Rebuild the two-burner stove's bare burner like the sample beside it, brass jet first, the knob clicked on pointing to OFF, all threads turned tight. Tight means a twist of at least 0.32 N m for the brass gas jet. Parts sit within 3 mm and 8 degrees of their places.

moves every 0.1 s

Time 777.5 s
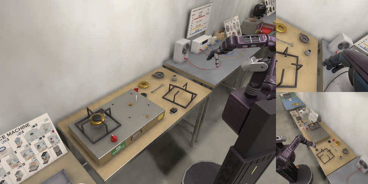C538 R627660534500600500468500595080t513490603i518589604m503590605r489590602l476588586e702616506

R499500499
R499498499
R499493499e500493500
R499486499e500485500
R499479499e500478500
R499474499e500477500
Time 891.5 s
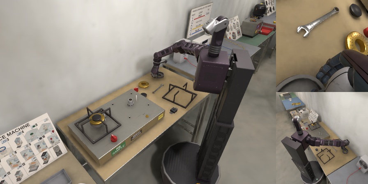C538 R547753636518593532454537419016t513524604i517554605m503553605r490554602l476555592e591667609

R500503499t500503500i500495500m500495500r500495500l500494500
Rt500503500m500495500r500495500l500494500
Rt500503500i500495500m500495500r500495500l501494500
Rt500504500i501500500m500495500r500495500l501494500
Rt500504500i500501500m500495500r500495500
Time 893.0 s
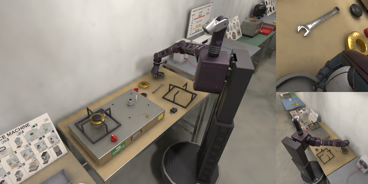C538 R547753636518593532453537419001t515533604i518547605m506546606r490541602l477543592e592666610

R492478484500509499500t501529483i499485493m499487493
R487475476500514499500t502532481i499483492m499486493
R482473468500519500500t503535477i499482491m498484491
R478473461500523500500
R476474457500525499500i500481490m503488493
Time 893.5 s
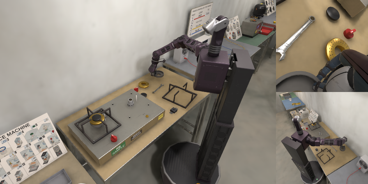C538 R541743626524593527437536431000t514534603i517547605m501544605r490541602l477543592e595655612

R475475456500526499500
R476476456500527499500e492487498
R476478457500527499500t502533478i500480490m503489494e490491497
R476479457500527499500e485491495
R476479457500527499500
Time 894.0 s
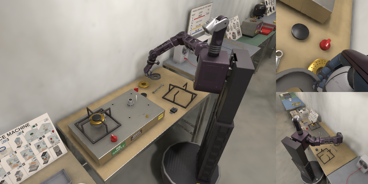C538 R528731603535593512412537470000t516534603i517548605m506545606r490541602l477543592e589649611

R476479456500527499500t500533478m498487492
R476481456500527500500
R476482457500527500500
R476482456500528500500e470487482
R477483457499527499500e468488479
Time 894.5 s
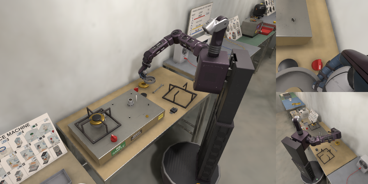C538 R515723581536593495408537513000t516535603i517548605m504544605r490541602l477543592e576643605

R477484457499527499500
R477484457499527499500t499533478m500488493
R477486456500527500500
R477486457500526500500
R478487456500526500500e469496465
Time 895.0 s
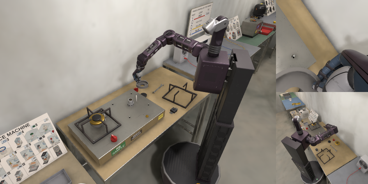C538 R502716560531593479423537552000t516534603i517548605m505545605r490541602l477543592e560640591

R478489456499527499500e470493460
R478492457499527500500e471493456
R478494458499526500500
R479496459499525500500
R483499464499522500500t498533478
